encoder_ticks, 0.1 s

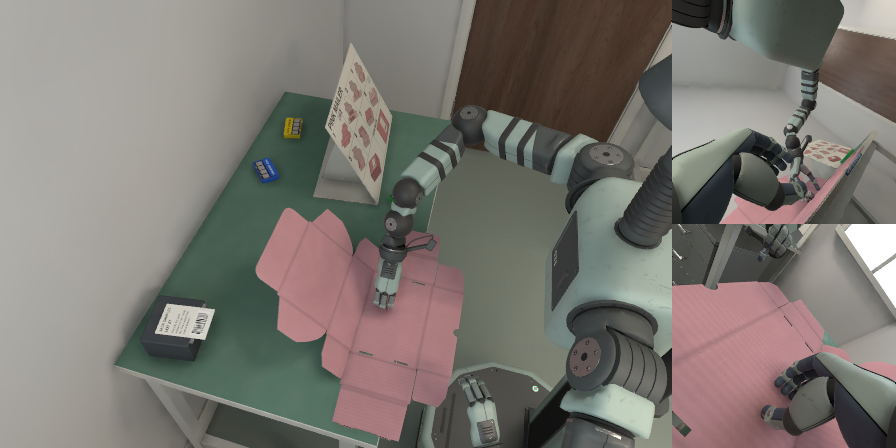R joints 83 33 74 99 41 -6 -116, 427 -46 795, -1 -6 -100, 1 100 -6, 24, tips 13 20 104, 18 57 104, 3 57 105, -10 59 103. L joints 21 69 64 111 -61 -49 -138, 215 142 829, 41 -81 -41, -21 35 -91, 25, tips 13 -20 104, 17 -58 105, 3 -58 105, -10 -59 102. Torso joints 724. Base. Camera 369 614 1830, 19 -62 -76, -96 -28 0
2988,2429,2890,3173,2514,1982,733,24,13,20,104,18,57,104,3,57,105,-10,59,103,2292,2827,2772,3314,1353,1493,473,25,13,-20,104,17,-58,105,3,-58,105,-10,-59,102,724,0,0,2048

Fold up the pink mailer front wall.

2982,2425,2884,3168,2513,1989,728,28,13,20,104,17,61,106,3,61,106,-10,59,102,2217,2739,2817,3211,1315,1486,475,26,13,-21,104,17,-58,105,3,-58,105,-10,-60,102,724,0,0,2048
